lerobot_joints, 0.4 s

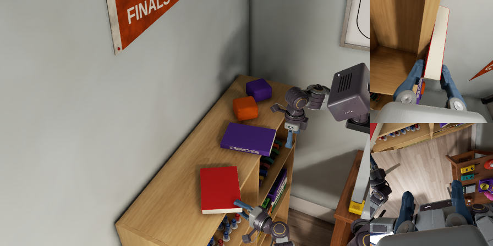R joints 159 -8 30 55 -18 -104 48, 367 -30 198, 0 0 -100, 0 -100 0, 72. L joints 105 72 56 132 -27 45 -13, 474 212 14, 98 -22 0, 0 0 100, 25. Torso joints 684. Base. Camera 70 1048 1189, 45 -63 -63, -85 -51 -10
{"right_j1.pos": 159.2, "right_j2.pos": -7.6, "right_j3.pos": 30.2, "right_j4.pos": 55.2, "right_j5.pos": -17.6, "right_j6.pos": -103.6, "right_j7.pos": 47.9, "right_grip.pos": 100, "left_j1.pos": 105.4, "left_j2.pos": 71.6, "left_j3.pos": 56.1, "left_j4.pos": 132.4, "left_j5.pos": -26.9, "left_j6.pos": 44.7, "left_j7.pos": -13.2, "left_grip.pos": 35, "t1.pos": 683.5, "forward.pos": 0.0, "left.pos": 0.0, "turn_left.pos": 0.0}

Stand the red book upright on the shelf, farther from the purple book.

{"right_j1.pos": 159.1, "right_j2.pos": -7.7, "right_j3.pos": 30.2, "right_j4.pos": 55.2, "right_j5.pos": -17.6, "right_j6.pos": -103.6, "right_j7.pos": 47.9, "right_grip.pos": 100, "left_j1.pos": 120.0, "left_j2.pos": 73.5, "left_j3.pos": 62.3, "left_j4.pos": 133.0, "left_j5.pos": 5.3, "left_j6.pos": 43.4, "left_j7.pos": 8.9, "left_grip.pos": 1, "t1.pos": 683.7, "forward.pos": -0.1, "left.pos": -0.1, "turn_left.pos": 0.0}
